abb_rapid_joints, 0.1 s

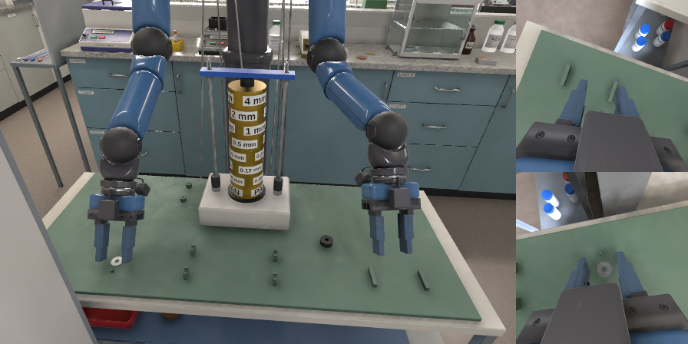R joints -6 16 58 -3 -39 5, 636 -165 31, 57 3 -82, 5 -100 0, 42. L joints 20 9 77 5 -52 -10, 589 380 83, 56 12 -82, 21 -98 0, 44. Torso joints 832. Base. Camera 1061 165 547, -83 -8 -56, -11 99 2
T_ROB_R: MoveAbsJ [-6.0,16.1,57.9,-2.9,-39.4,4.8], vmax, fine, tool0;
T_ROB_R: g_MoveTo 42.3;
T_ROB_L: MoveAbsJ [19.7,9.0,77.4,5.4,-51.8,-9.5], vmax, fine, tool0;
T_ROB_L: g_MoveTo 43.9;
Set_torso [832.0];
Set_base [0.0,0.0,0.0];

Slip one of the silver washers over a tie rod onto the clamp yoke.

T_ROB_R: MoveAbsJ [-6.0,16.5,56.2,-3.2,-38.1,5.1], vmax, fine, tool0;
Set_base [0.1,-0.2,0.0];
